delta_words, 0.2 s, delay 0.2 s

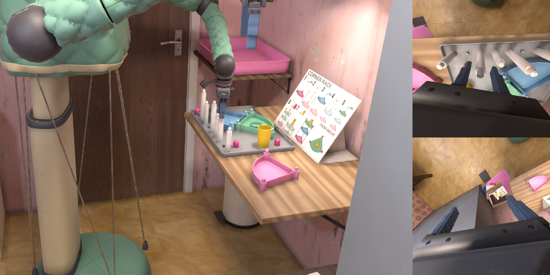R 105 249 1073, 0 100 0, -3 0 100, 110. L 104 775 1919, 0 100 -1, -4 1 100, 44. Base. Camera 1712, 2 42 91, 100 -5 0

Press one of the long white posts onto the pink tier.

R right 0 L down 16 near 1 tipaway 0 close 1 B500500500
